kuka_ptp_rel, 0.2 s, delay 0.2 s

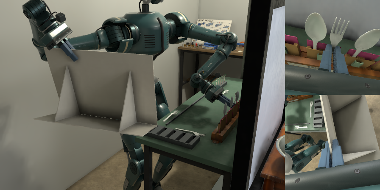R joints 118 108 -76 87 -64 115 -30, 259 -557 392, 37 46 -81, 47 -84 -26, 3. L joints 81 20 -124 107 10 -93 128, 513 115 93, 87 22 -43, 25 -97 1, 6. Torso joints 411. Base. Camera 1196 -1065 623, -70 62 -34, 67 74 -1

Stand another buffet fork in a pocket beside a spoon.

R: GRIP(0.0)
L: PTP_REL {A1 -0.02, A2 0.00, A3 0.03, A4 0.15, A5 -0.01, A6 -0.13, A7 -0.01}
L: GRIP(21.3)
